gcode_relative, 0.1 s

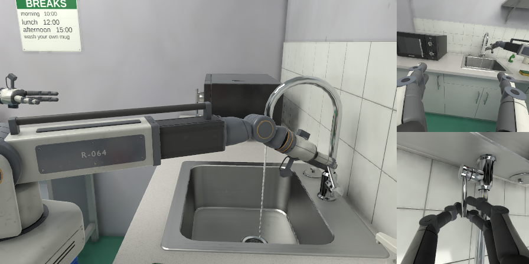R 418 -840 305, 38 -80 -47, 86 50 -14, 0, tips 0 -9 145, 12 13 147, -12 0 143. L 586 115 415, 20 -98 -7, -98 -21 5, 126, tips 0 75 145, 12 -74 147, -12 -74 147. Camera -405 -637 617, 94 18 -28, 19 -98 1

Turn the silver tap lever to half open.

T1 G91 G1 X0.1 Y0.3 Z0.2 A0.0 B0.0 C0.0 S1.3
T1 M100 (thumb) 0.0 -1.3 0.2
T1 M100 (index) 0.0 1.7 -0.3
T1 M100 (middle) 0.0 1.8 -0.2
T2 G91 G1 X0.0 Y0.4 Z0.0
